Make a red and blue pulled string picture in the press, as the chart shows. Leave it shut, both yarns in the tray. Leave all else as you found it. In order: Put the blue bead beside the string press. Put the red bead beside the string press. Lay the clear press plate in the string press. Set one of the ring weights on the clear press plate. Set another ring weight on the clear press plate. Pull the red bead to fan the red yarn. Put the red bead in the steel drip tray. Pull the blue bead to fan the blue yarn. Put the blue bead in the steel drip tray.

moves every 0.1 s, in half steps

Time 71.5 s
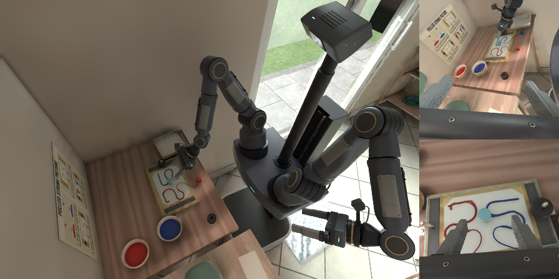C550 R460736391439576475462500593066e505623442 L570671311420544542560551562110e619610356

R582506421
R582506421
R580506422
R580506422499498502500e516510412
R581506423
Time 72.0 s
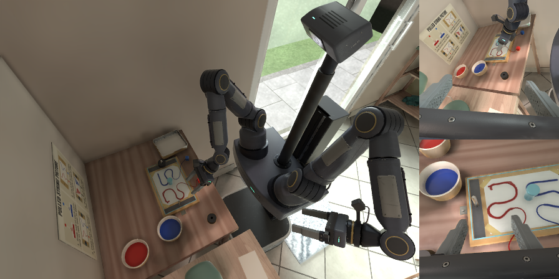C550 R480737371438574474461500592066e506625422 L570671311420544542560551562110e619610356

R582506421
R582506421500498500500
R579506424
R575506427499498502500
R567504437
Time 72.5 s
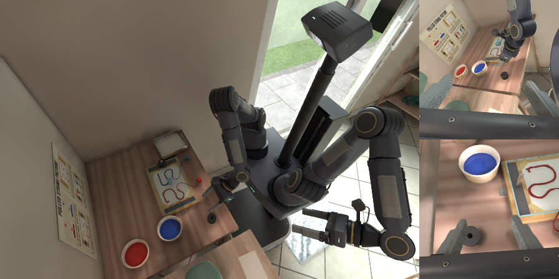C550 R501739351438574473460500592066e515630401 L570671311420544542560551562110e619610356

R547502456
R530500472
R514500489
hold
hold
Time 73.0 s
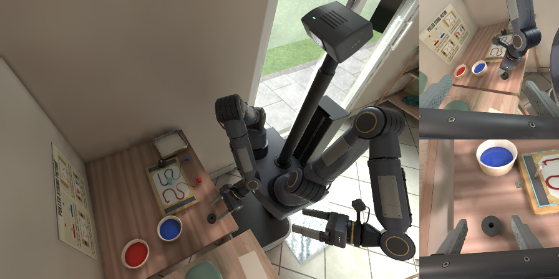C550 R508740344438573473460500592066e519632395 L570671311420544542560551562110e619610356

hold
hold
hold
R499500504
R497500505
hold
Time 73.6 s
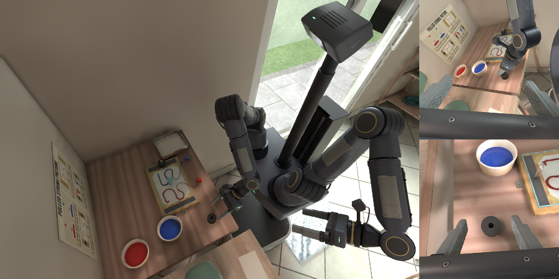C550 R508740344438573472460500591066e519632395 L570671311420544542560551562110e619610356

hold
hold
R496508501
R491522498
R482546494
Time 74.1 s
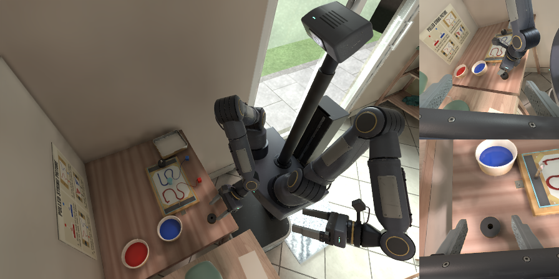C550 R507742344438573472460500591066e518633394 L570671311420544542560551562110e619610356

R477564491
R482568494
R491562498
R498550500
R500532502
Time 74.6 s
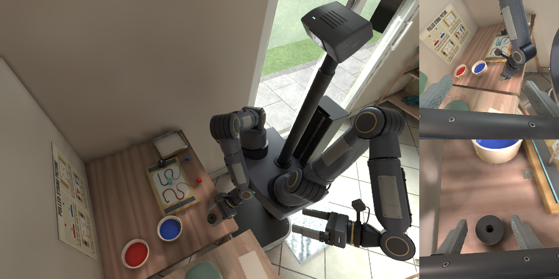C550 R503758342438573473460500592066e515646385 L570671311420544542560551562110e619610356

R501516504
hold
hold
R502498501
R502498501500498500460
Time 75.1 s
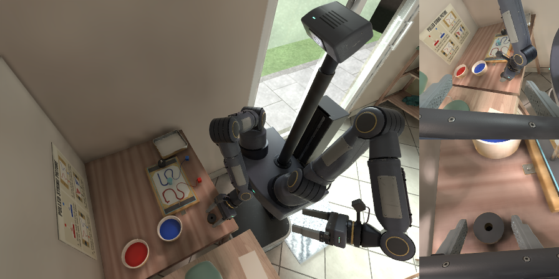C550 R503760342438573472460500592066e514647383 L570671311420544542560551562110e619610356

R500498502500498500460
R500500502500500500460
hold
hold
R500498502500500500460
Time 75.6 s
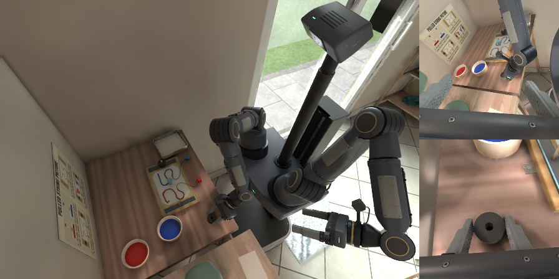C550 R503760342438573472459500591043e514647383 L570671311420544542560551562110e619610356

R500498502500500500460
R500498502498500500490
R500498502498500500490
R501498504500500500490
hold
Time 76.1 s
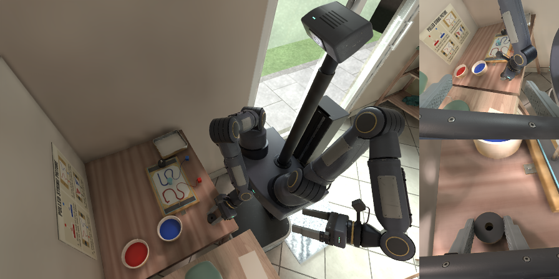C550 R503760342438573472459500591043e514647383 L570671311420544542560551562110e619610356

hold
hold
hold
hold
R500488502
R500474502
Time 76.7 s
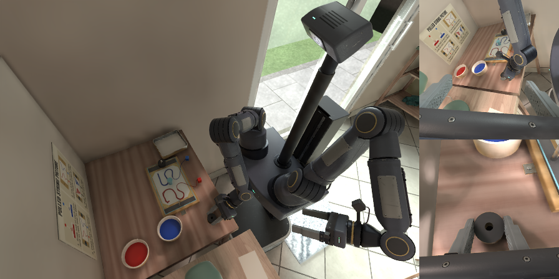C550 R503760342438573472459500591043e514647384 L570671311420544542560551562110e619610356

R500448502
R499426502
R493410506
R482406510500502500500
R454428523500508500500
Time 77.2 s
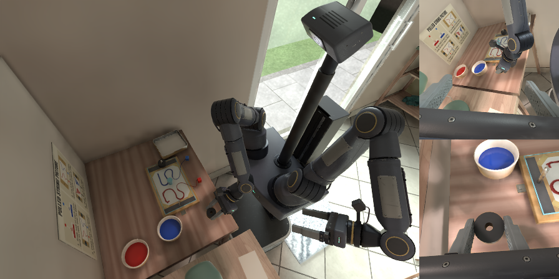C550 R501742343438573473460500591043e515633396 L570671311420544542560551562110e619610356

R426456534498512500500
R405482543499516502500
R402496546500516502500
R402502546500516500500
R405502543500516500500
